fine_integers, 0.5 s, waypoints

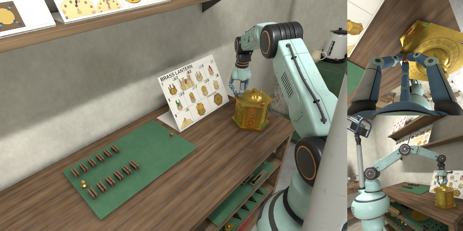R 496 -417 968, 0 0 -100, -96 -27 0, 9, tips 0 -13 145, 11 6 145, -10 6 145. Base. Camera -62 533 1587, 61 -55 -57, -69 -72 -5
49635,-41688,96762,25034,-18897,10,929,0,-1337,14536,1138,562,14517,-998,641,14519,0,0,0

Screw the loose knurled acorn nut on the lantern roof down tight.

49631,-41753,96772,18102,-25624,93,775,0,-1470,14525,1218,617,14521,-1029,708,14531,9,-8,-1
